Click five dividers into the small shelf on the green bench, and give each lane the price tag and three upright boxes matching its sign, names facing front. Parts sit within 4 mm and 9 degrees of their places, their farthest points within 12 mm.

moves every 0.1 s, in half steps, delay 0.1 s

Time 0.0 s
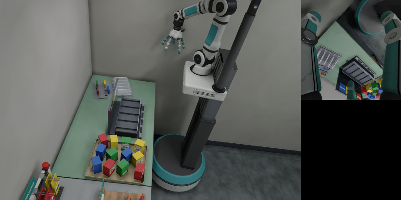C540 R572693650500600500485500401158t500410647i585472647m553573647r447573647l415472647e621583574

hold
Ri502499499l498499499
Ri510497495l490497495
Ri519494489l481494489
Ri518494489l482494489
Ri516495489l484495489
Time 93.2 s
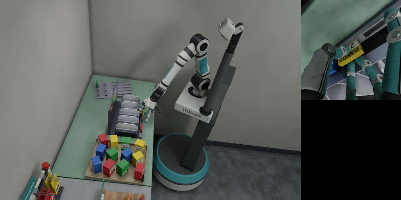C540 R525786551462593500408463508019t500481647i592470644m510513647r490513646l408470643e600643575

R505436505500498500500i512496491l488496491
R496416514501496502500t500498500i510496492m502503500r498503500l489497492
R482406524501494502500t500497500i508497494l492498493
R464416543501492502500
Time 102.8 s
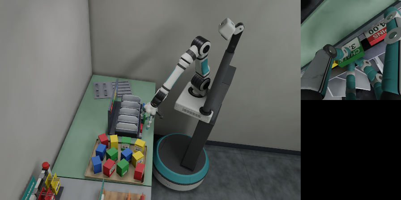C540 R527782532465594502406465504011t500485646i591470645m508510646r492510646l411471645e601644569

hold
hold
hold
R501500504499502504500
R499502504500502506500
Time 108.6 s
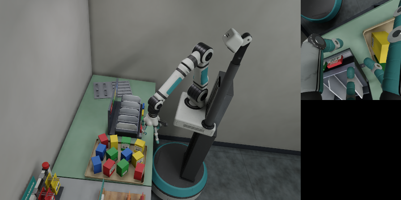C540 R535768480500600500401500484058t500463646i609465633m522530646r478530646l387463629e597641531

B495561547
B494562547
B494561547
B494560546
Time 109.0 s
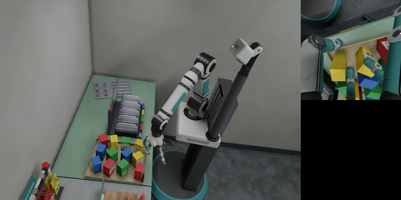C540 R540768447500600500404500472058t500463646i609465633m522530646r478530646l387463629e595641508

B495559545
B495557544
B495554542
B496550538
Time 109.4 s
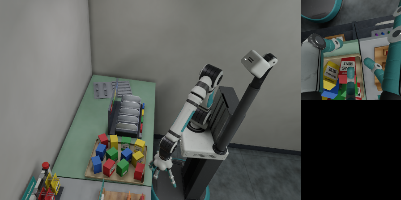C540 R551768411500600500409500459058t500463646i609465633m522530646r478530646l387463629e597641479

B497546535
B497541531
B497536527
B498530523
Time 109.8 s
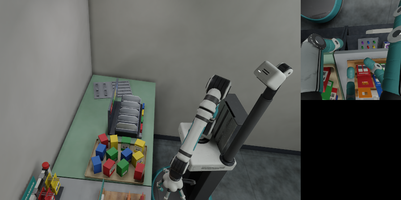C540 R562768385499600500413500450058t500463646i609465633m522530646r478530646l387463629e601641456

B499523518
B499516513
B499510507
hold
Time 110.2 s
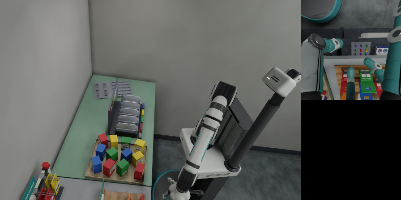C540 R568768373499600500416500446058t500463646i609465633m522530646r478530646l387463629e604641445

hold
hold
hold
hold
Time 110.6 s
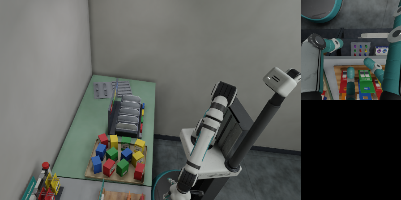C540 R568768373499600500416500446058t500463646i609465633m522530646r478530646l387463629e604641443

R491490521500510500500
R479482543500522500500
R465480570500538500500
R457482585500552500500
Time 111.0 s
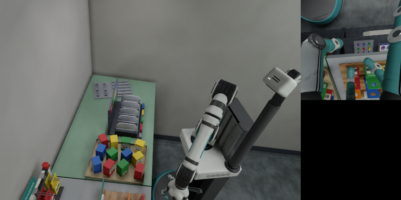C540 R565766378500600500410500455058t500463646i609465633m522530646r478530646l387463629e605640447

R452484594500562500500
R450488597500568500500
R450492595500572500500
R449494593501576502500
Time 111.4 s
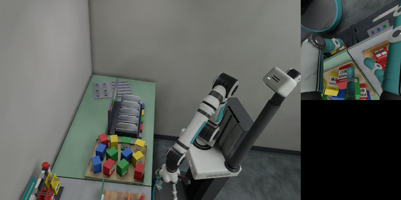C540 R555763398500600499400500501058t500463646i609465633m522530646r478530646l387463629e609638457

R449496591502578501500
R450498589502578501500
R449504587502578499500
R449508587500576500500
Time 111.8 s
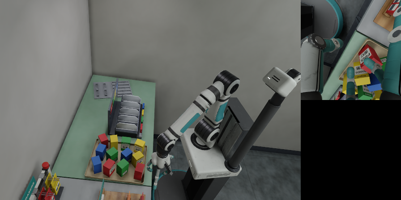C540 R544762416500600500416500554058t500463646i609465633m522530646r478530646l387463629e611638462

R452512588501576502500
R455514591502578501500
R458512595502578499500
R458510597502576499500
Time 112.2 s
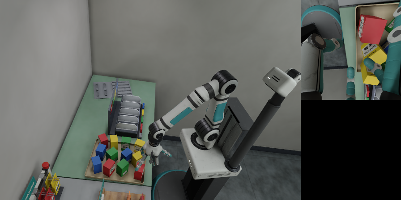C540 R534765435500600500459501591058t500463646i609465633m522530646r478530646l387463629e609638462

R460506601502574501500
R463504604502570501500
R466504603502562501500
R467504596502554501500
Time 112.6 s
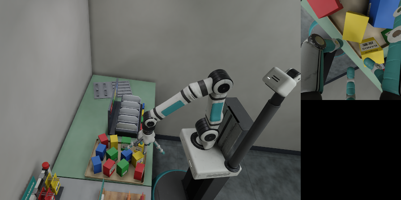C540 R526766456500600500511500599058t500463646i609465633m522530646r478530646l387463629e604638463

R473506576501540502500
R482508553500526500500
R491506527502514499500
R496502509
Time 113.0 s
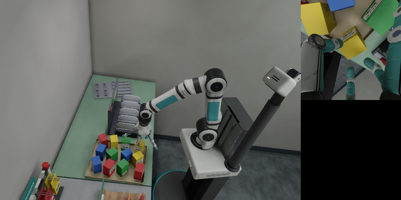C540 R521768470500600499536501593058t500463646i609465633m522530646r478530646l387463629e599639465

hold
hold
hold
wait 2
R502500501
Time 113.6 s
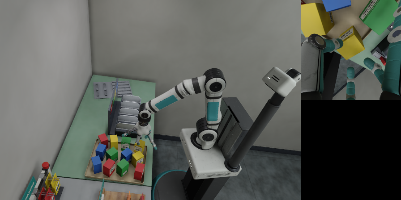C540 R521768470500600500537500593058t500463646i609465633m522530646r478530646l387463629e598639466

hold
R502498501
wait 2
R501516502
R501532502
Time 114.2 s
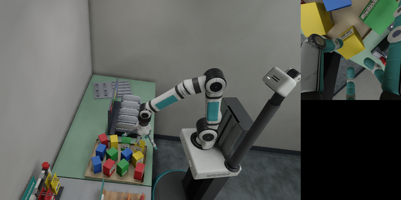C540 R521768470500600500537500593058t500463646i609465633m522530646r478530646l387463629e598639466

R501538502
R502532501t500501500i504499496m500499500r501499500
R502520501t500505500m498497500r503497500
R502508501499498502500
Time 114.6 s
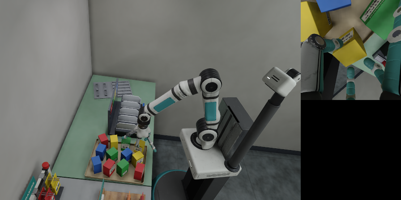C540 R521775471500600500537500593058t500463646i609465633m522530646r478530646l387463629e592640466

Rt500505500m497497500r503497500
R502500501500500500500t500505500m497497500r502496500
Rt500499500m497497500r502496500
Rt500502499m499499499r501499499
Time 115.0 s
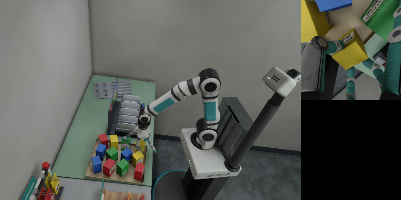C540 R521776471500600500536500593050t500468647i609465633m519527646r481527647l387463629e592641466

Rt500503498i502499498m500499499r501499499l502501502
Rt500505498i501500499m500499499r501499499l503501503
R501498502t500504499i500500499m499498500l504501504
Ri500500499
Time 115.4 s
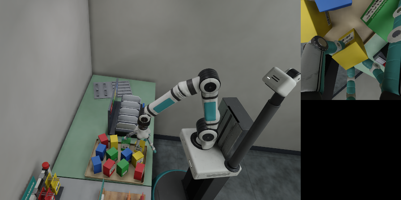C540 R521777470500600500536500593049t500468646i608465634m519527646r481527646l389464631e592641466

Ri501500499r501497500
hold
R502484501500498500500t500506498i501500499m497495498r503495498l502501502
R502460506500492500500t500509497i499500501m496493497r505493497l504502504
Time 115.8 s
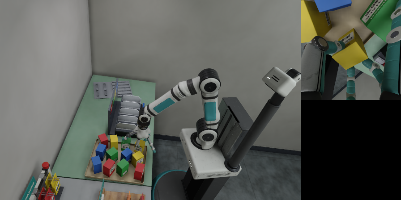C540 R521776471500600500536500593049t500468646i606466635m519527647r481527647l391464633e592641466

R498434521501480502500i497501502m496493497l506502505
R493416541501466502500i497501502l506502505
R490412561501454502500t500509497
R485418575501446502500i495501503l503501502
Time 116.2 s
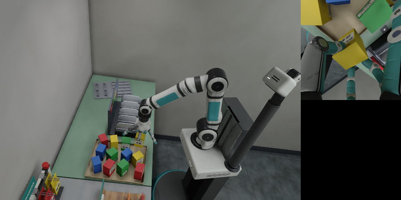C540 R520762476498600500518500598047t500469646i602467639m518526646r482526646l397467638e600639466

R482426584501442504500i495502503
R479430589503438503500
R473436590503432503500i495502503l503501502
R468444592504430505500
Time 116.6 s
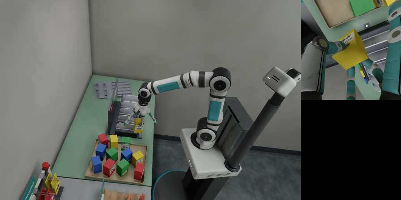C540 R515746494496600500475499597047t500469647i597469641m518526646r482526646l400467640e605638467

R460462596505430505500i496501502l504501502
R455478600507430504500
R451492601507430504500
R452502603505430505500i497501501r503493498l504501502
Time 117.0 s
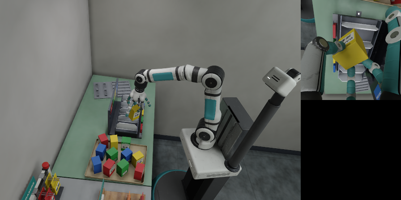C540 R506739514493600500431495572047t500469647i592470644m518526646r482526646l404469642e598640472

R454508604507434504500
R456512604507438504500i497501501r503493497l504502502
R460516601507444504500
R463520598507450504500l503501501
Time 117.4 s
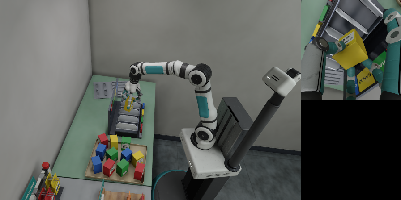C540 R496741536490600499406491532047t500469647i589471645m518526646r482526646l408470644e585645483

R471522581505460505500
R481524557505472503500
R490516532505484503500
R497506511502494501500
